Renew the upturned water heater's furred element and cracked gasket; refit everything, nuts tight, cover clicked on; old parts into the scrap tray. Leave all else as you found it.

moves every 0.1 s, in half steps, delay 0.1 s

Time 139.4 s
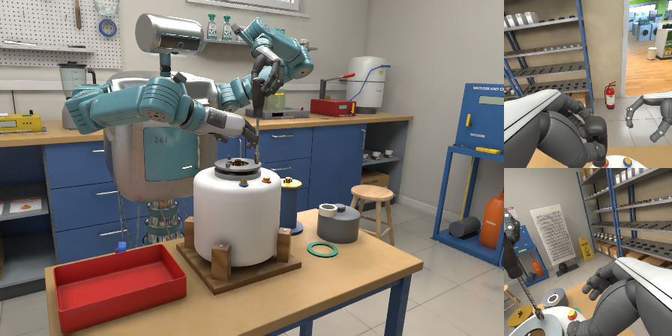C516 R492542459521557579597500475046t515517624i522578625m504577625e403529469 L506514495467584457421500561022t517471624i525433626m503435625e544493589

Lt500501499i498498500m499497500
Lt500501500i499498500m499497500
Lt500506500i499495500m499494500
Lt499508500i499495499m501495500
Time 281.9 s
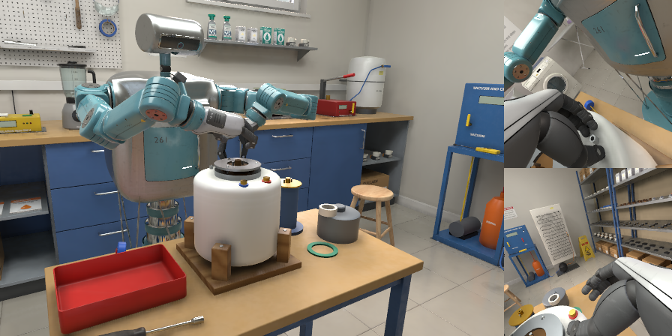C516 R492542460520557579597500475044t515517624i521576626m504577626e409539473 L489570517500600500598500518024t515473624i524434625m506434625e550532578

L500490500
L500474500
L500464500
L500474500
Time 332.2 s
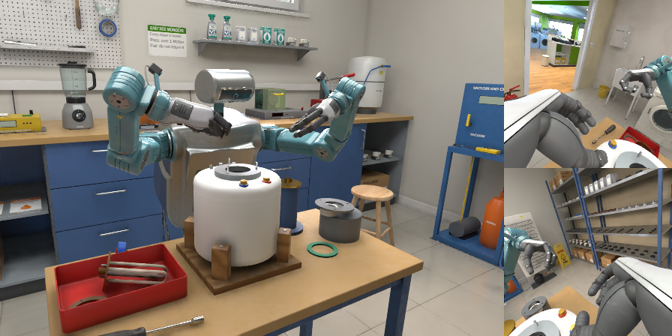C516 R480538456540557571587500451016t517525606i517569608m506544574e420558483 L531539487418557499499500600038t515480625i524425626m506430624e571564563

Lt500526498i494476497m499519458
Lt500517497i497486497m500507471
Li496495498m501501487
Lm501500495
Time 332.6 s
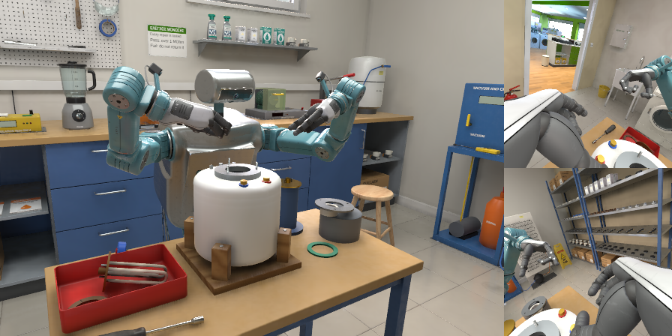C516 R480538456540557571587500451016t517525606i517569608m506544574e420558483 L531539487418557499499500600068t515509624i518395624m505457580e571564563

hold
hold
hold
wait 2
L517540508495520488500t500490501i500512502
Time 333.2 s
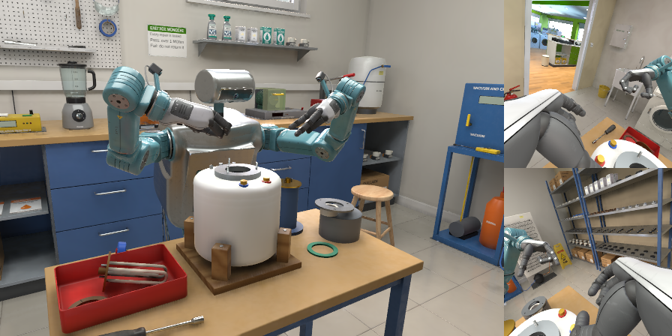C516 R480538456540557571587500451016t517525606i517569608m506544574e420558483 L531539487418557499499500600071t515512623i515395623m506457575e571564563

L534578515492540475500t500485501i500517499
L544598518489548471500t500485499i500518495
L542596520489550471500t500487493i500514487
R500500500 L540598522489550471500t501487485i501512485
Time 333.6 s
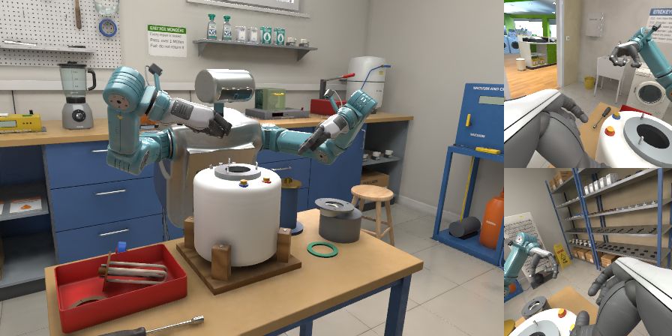C516 R480538456540557571587500451016t517525606i517569608m506544574e420558483 L538555490430570515526505597047t515497623i515414621m506457575e571567563

L540596520489548471500t501489485i501510489
L540596520487548471500t500490489i501510495
L540596522485550471500t501489495i501508499
L538598524481550474500t500498498i500500499m500500499
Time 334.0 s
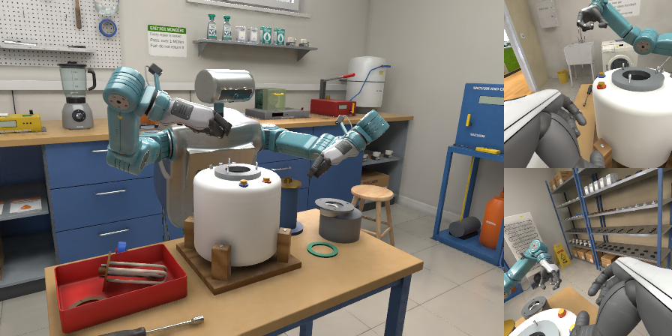C516 R480538456540557571587500451016t517525606i517569608m506544574e420558483 L547576495454584529559504581026t516483608i516427608m506457575e569568561

L540598524480548478500t501495498i501503498m500500497
L543598526476548480500t500498500i500502500m500500499
L541598526474548482500t500497500m500500501
L541598526472548485500t500498500
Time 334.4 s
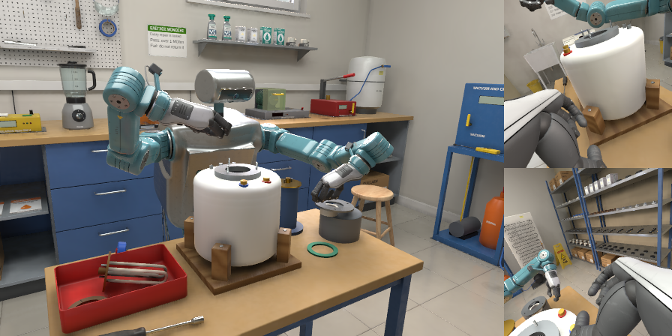C516 R480538456540557571587500451016t517525606i517569608m506544574e420558483 L557598500478594526584504555019t517477607i517430607m506457573e569574561

L541598528471550487500t500499499i500501499m500500501
L543598528471550487500t500497499i500504499m500500498e517538527
L543598528473548487500t500501500i500501500m500499500e517536527
L537596525475542488500t500499500i500502500m500500499e510536525
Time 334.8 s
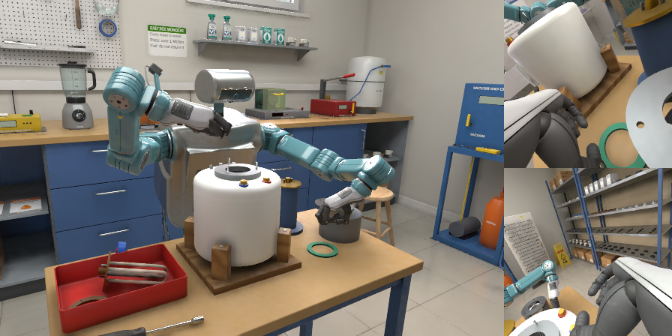C516 R480538456540557571587500451016t517525606i517569608m506544574e420558483 L567619505494599511598504521015t517475606i517433607m506457573e572583566

L528588519481534492500i500498500m500500501e504534520
L517554510489520495500
hold
L500500500
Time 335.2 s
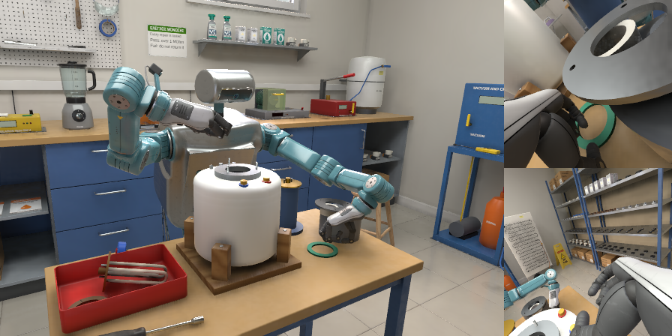C516 R480538456540557571587500451016t517525606i517569608m506544574e420558483 L572634508500600500600500501015t517475606i517432607m506457574e574590570

hold
L500500500
L500512500
L498532504498500500500
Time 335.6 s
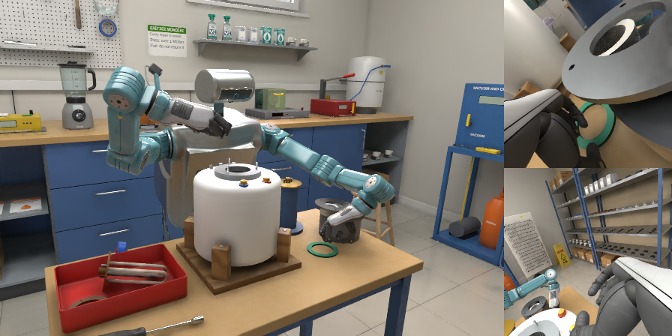C516 R480538456540557571587500451016t517525606i517569608m506544574e420558483 L572634508500600500600500501016t517475606i517431607m506457574e574590570

L499542506
L500536502
L500522500
L500510500
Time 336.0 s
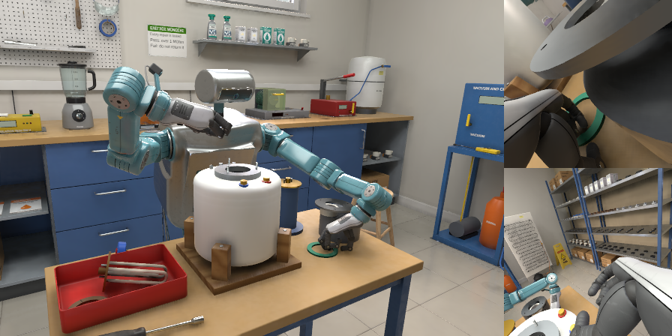C516 R480538456540557571587500451016t517525606i517569608m506544574e420558483 L572641509500600499600500501015t517475606i517432607m506457574e573593571

L500508500i500500501
Lt501500501
Lt501496501i500504502
Li500504501
Li500504501
Lt500497500i500504501
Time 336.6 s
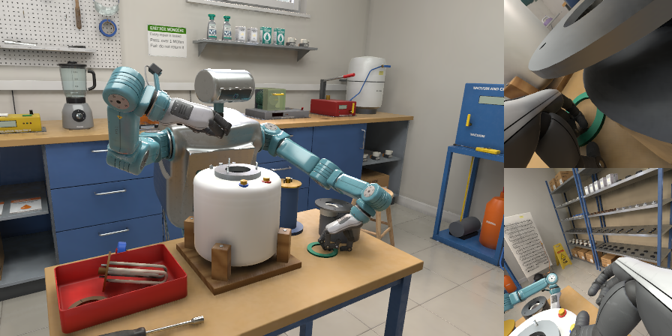C516 R480538456540557571587500451016t517525606i517569608m506544574e420558483 L572641509500600499600500501012t517473606i518434607m506457574e573593571

Li500504501
Lt500497500i500504501
Li500504501
Lt500497501i500504501
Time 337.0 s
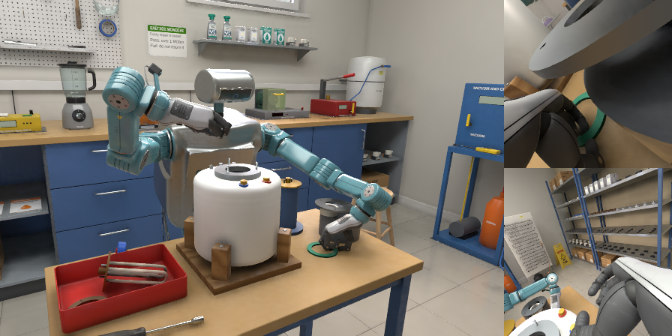C516 R480538456540557571587500451016t517525606i517569608m506544574e420558483 L571641509500600499600500501007t517469606i518438607m506457574e573593571

Li500504501
Lt500497500i500504500
Lt500497500i500504501
Lt501500500i500500501
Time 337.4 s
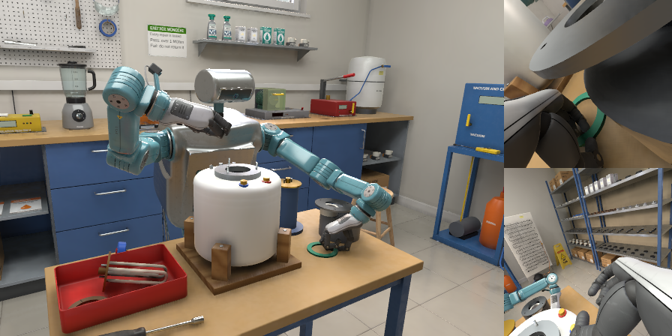C516 R480538456540557571587500451016t517525606i517569608m506544574e420558483 L572641509500600499600500501003t517467606i518441607m506457574e573593571

Lt501500499i501502499m500500499
Lt501497498i501504498m500500497
L504504502
L502494502t500496499m500500497
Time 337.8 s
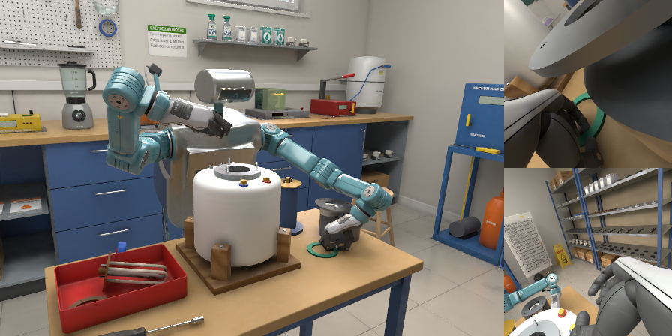C516 R480538456540557571587500451016t517525606i517569608m506544574e420558483 L572641509499600499600501501002t518466606i519442607m506457572e573593571

L502484502i500504499m500500497
L500470500t500496498i500505498m500500497
L500462500t500496498m500500497
L500462500i501505498m500500497
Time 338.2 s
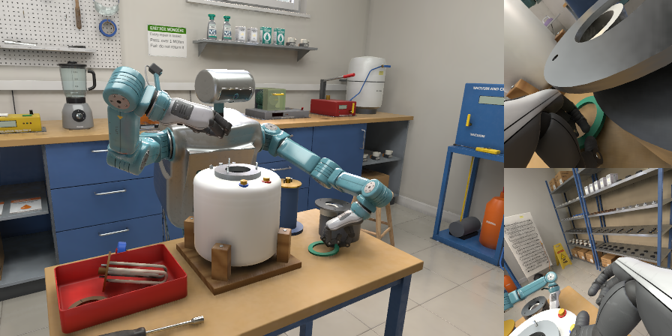C516 R480538456540557571587500451016t517525606i517569608m506544574e420558483 L572637509500600499600500501002t518466606i518442608m506457569e574592571

L500472500m500500497
L500486500m500500497
L500496500
Lm500499498
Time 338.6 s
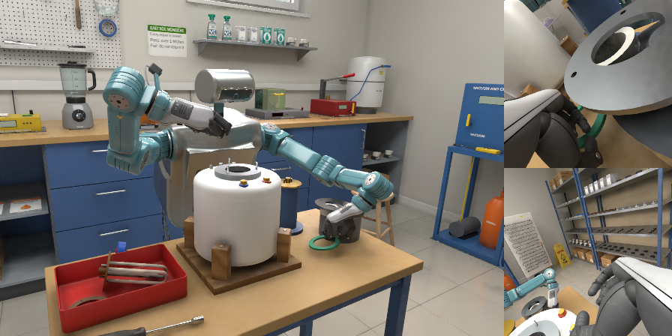C516 R480538456540557571587500451016t517525606i517569608m506544574e420558483 L572632509500600499600500501001t518466606i518442608m506456565e575590571

hold
L496494500500498500500
L484458502500486502500
L470418505500474502500
L463396508500470502500e531482533
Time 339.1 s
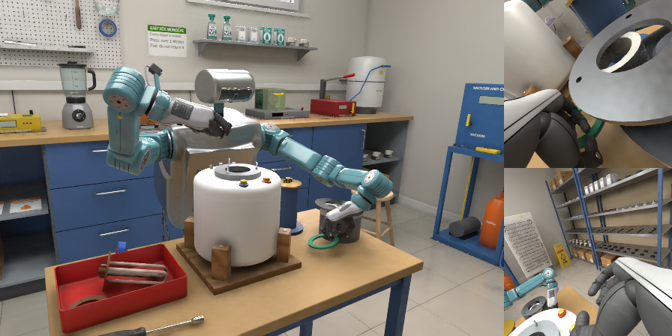C516 R480538456540557572587500451016t517525606i517569608m506544574e420558483 L570628509500600499600501505002t518466606i518442608m506455564e576591573

L461392508500468504500e531468529
L461394508501468506500e524468522
L461394508501468506500t500496499i501506497m500499499
L461396508501468506500
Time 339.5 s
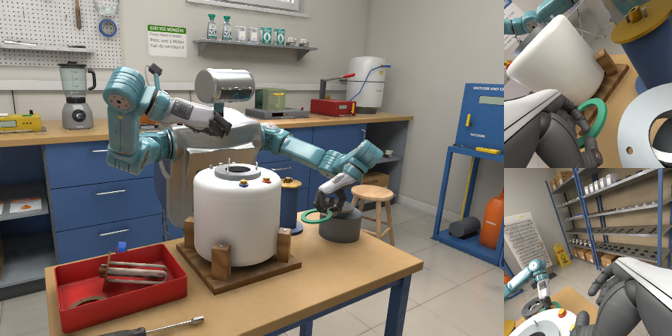C516 R480538456540557571587500451016t517525606i517569608m506544574e420558483 L562606511498600499596502527002t518466606i518442608m506455564e582586579

L460394506500468504500
L458394506500468504500
L456398506500470504500
L450408503501470506500
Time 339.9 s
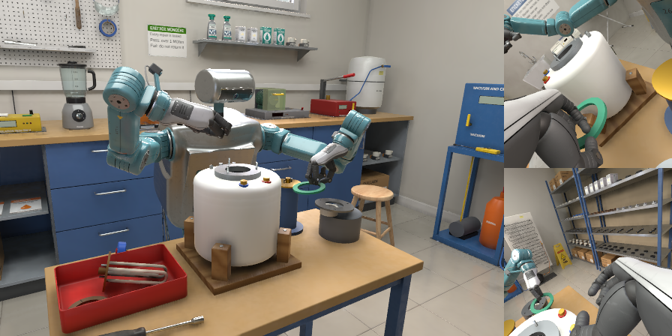C516 R480538456540557572587500451016t517525606i517569608m506544574e420558483 L554584512496600498587504549003t518466606i518443608m506455563e583578578

L442420500501468506500
L431434493500468504500
L420448487498468504500
L408464483498468504500e481466474
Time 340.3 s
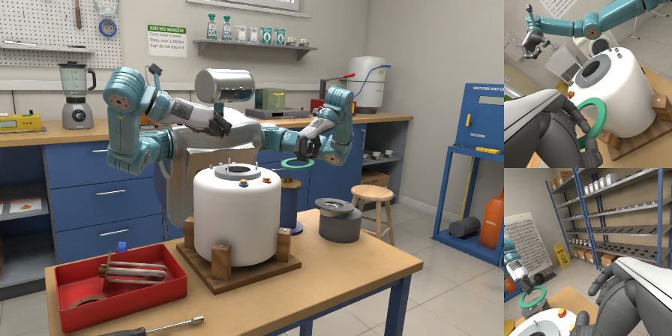C516 R480538456540557571587500451016t517525606i517569608m506544574e420558483 L541566512493600497574507567003t518466606i518443608m506455563e582570575

L398474480498468504500e473468466
L393480478498468504500e464468459
L391482476498468504500
L391484476498468504500
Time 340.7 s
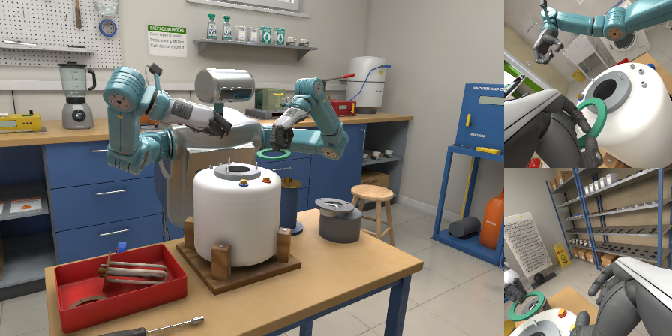C516 R480538456540557571587500451016t517525606i517569608m506544574e420558483 L521560509492600495556509583003t518466606i518443608m506455563e576563568

L393486476496470504500
L412500480496476502500
L438512486498482502500
L469512493
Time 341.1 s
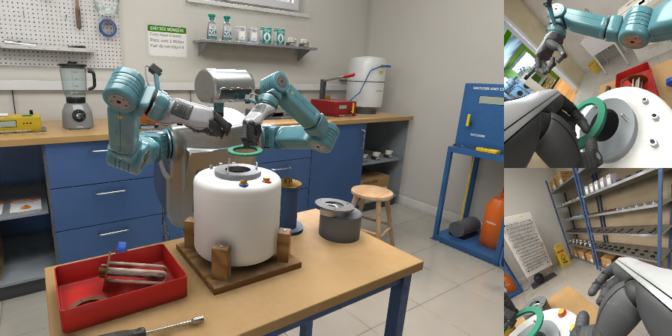C516 R480538456540557571587500451016t517525606i517569608m506544574e420558483 L499558504492599492537511592003t518466606i518443608m506455563e564555558

hold
hold
hold
hold
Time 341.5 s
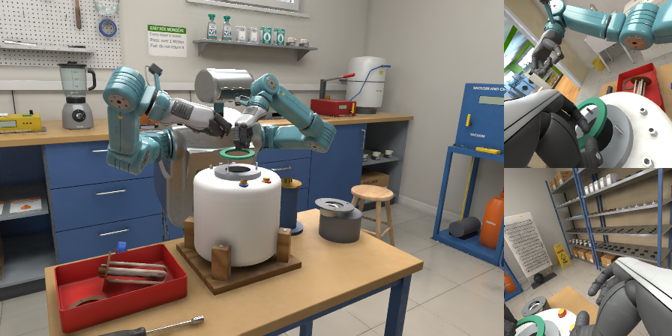C516 R480538456540557571587500451016t517525606i517569608m506544574e420558483 L495559503492599491533511594003t518466606i518443608m506455563e562555557

L500506502498498498500
L502512502
L502516502498500498500i502506496
L502518502
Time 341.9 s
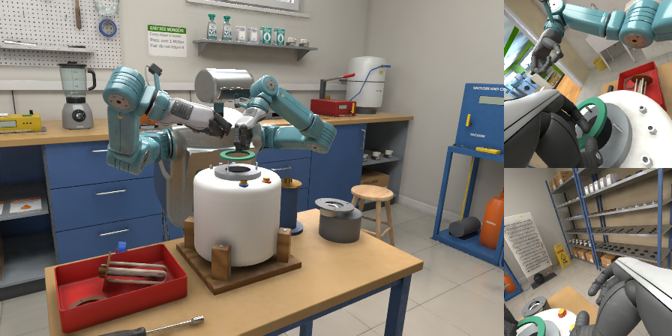C516 R480538456540557571587500451016t517525606i517569608m506544574e420558483 L495561504492599490533512594003t518466606i518443608m506455563e562556557

L502522500500500498500
L502524500500500498500
L500524500
L500524500
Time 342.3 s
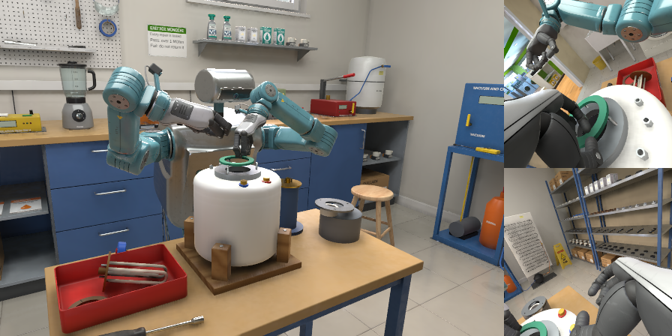C516 R480538456540557571587500451016t517525606i517569608m506544574e420558483 L495565504494599489533512594003t518466607i520443608m506455563e563559557

L500526500t500497499i500505497
L500524500t500498499i500503498
L498518502t500499499i500501500
L500508500t500501500i500499500
